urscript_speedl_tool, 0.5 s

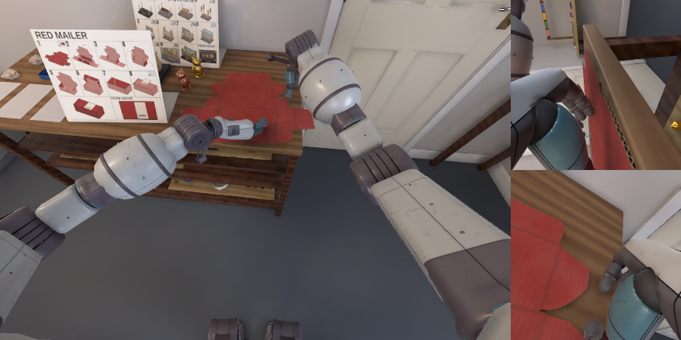R 151 545 759, -1 100 -5, 26 5 96, 30, tips 24 23 134, 24 92 135, 9 54 93. L -34 551 567, 15 51 85, -99 8 13, 96, tips 12 2 152, 23 -114 154, 6 -116 154. Base. Camera 1344, 0 84 54, 100 0 0

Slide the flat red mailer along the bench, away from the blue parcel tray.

speedl(in_tool([0.000, 0.000, 0.000, 0.00, 0.00, 0.00]), a=5) # right
rq_move(191) # right
set_thumb([0.000, 0.000, 0.000]) # right
set_index([0.000, 0.000, 0.000]) # right
set_middle([0.000, 0.000, 0.000]) # right
speedl(in_tool([0.034, -0.062, -0.045, 0.00, 0.00, 0.00]), a=5) # left
rq_move(51) # left
set_thumb([0.000, 0.000, 0.000]) # left
set_index([0.000, 0.000, 0.000]) # left
set_middle([0.000, 0.000, 0.000]) # left
set_base([0.000, 0.000, 0.000])
